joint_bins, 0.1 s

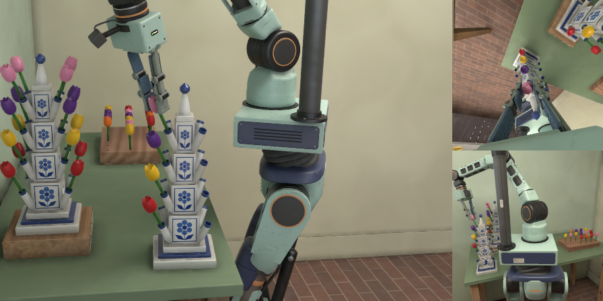R joints -40 36 40 79 -18 91 19, 216 426 378, -15 -28 -95, 89 -47 0, 26. Torso joints 425. Base. Camera -147 1579 643, 17 -94 -29, -98 -19 3

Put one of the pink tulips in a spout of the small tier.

128 128 128 128 128 128 128 77 128 128 128 128
